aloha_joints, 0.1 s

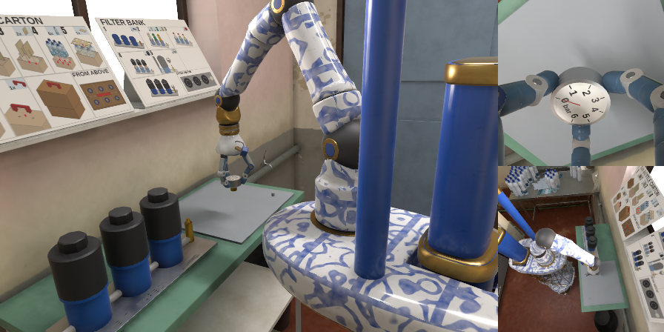R joints 19 27 13 113 -9 40 -41, 476 -66 135, 1 -1 -100, 77 64 0, 43, tips 0 -30 146, 25 15 146, -26 15 146. Torso joints 564. Base. Camera -276 679 541, 64 -70 -32, -75 -66 -5
[0.337, 0.469, 0.221, 1.980, -0.165, 0.699, -0.710, 0.30, 0.000, -0.030, 0.146, 0.025, 0.015, 0.146, -0.026, 0.015, 0.146, 0.564, 0.000, 0.000, 0.000]

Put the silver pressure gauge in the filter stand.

[0.313, 0.443, 0.352, 1.995, -0.229, 0.729, -0.973, 0.20, 0.000, -0.010, 0.138, 0.001, -0.001, 0.133, -0.002, 0.001, 0.134, 0.564, 0.000, 0.000, 0.000]
